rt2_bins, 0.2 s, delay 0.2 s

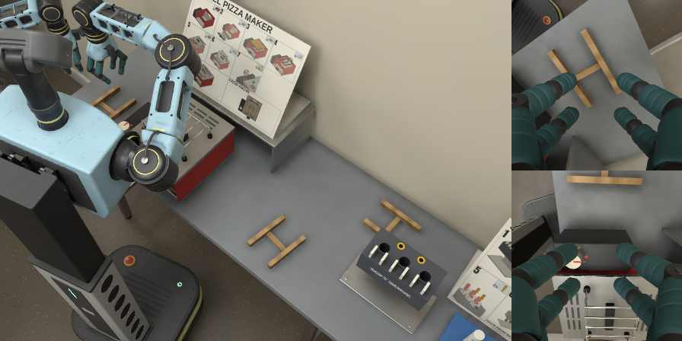R 376 130 1139, -3 -2 -100, 97 -24 -2, 33, tips 19 -24 132, 19 25 131, -19 25 131, -19 -24 131. L 400 300 1081, 0 0 -100, 73 68 0, 34, tips 19 25 131, 19 -25 131, -19 -25 131, -19 25 131. Base. Camera -399 -705 2237, 49 23 -84, 43 -90 1

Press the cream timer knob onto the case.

1 128 128 128 128 128 128 181 128 128 128 128 128 128 128 128 128 128 128 128 128 128 128 128 128 128 175 128 128 128 128 128 128 128 128 128 128 128 128 128 128 128
